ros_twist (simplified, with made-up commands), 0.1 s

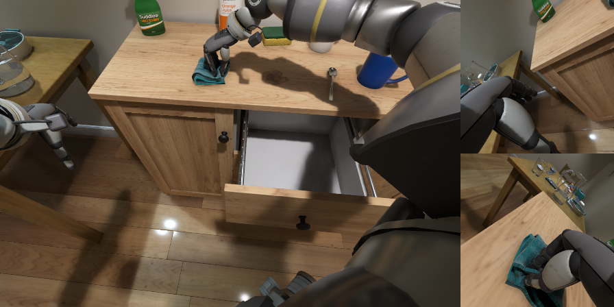R 727 -340 825, 3 3 -100, 68 73 4, 2, tips 13 29 106, 19 42 106, 4 44 107, -11 39 103, -24 40 92. L 677 40 870, 4 -1 -100, -95 30 -4, 81, tips 13 10 103, 18 -89 104, 3 -89 105, -11 -90 102, -24 -88 86. Camera 306 -45 1184, 43 -35 -83, -63 -77 0

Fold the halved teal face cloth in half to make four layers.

right_twist: {linear: {x: 0.003, y: 0.005, z: 0.035}, angular: {x: 0.00, y: 0.00, z: 0.00}}
right_gripper: {position: 0.000}
right_thumb: {thumb_x: 0.000, thumb_y: 0.000, thumb_z: 0.000}
right_index: {index_x: 0.000, index_y: 0.000, index_z: 0.000}
right_middle: {middle_x: 0.000, middle_y: 0.000, middle_z: 0.000}
right_ring: {ring_x: 0.000, ring_y: 0.000, ring_z: 0.000}
right_little: {little_x: 0.000, little_y: 0.000, little_z: 0.000}
left_twist: {linear: {x: 0.000, y: 0.000, z: 0.000}, angular: {x: 0.00, y: 0.00, z: 0.00}}
left_gripper: {position: 0.081}
left_thumb: {thumb_x: 0.000, thumb_y: 0.000, thumb_z: 0.000}
left_index: {index_x: 0.000, index_y: 0.000, index_z: 0.000}
left_middle: {middle_x: 0.000, middle_y: 0.000, middle_z: 0.000}
left_ring: {ring_x: 0.000, ring_y: 0.000, ring_z: 0.000}
left_little: {little_x: 0.000, little_y: 0.000, little_z: 0.000}
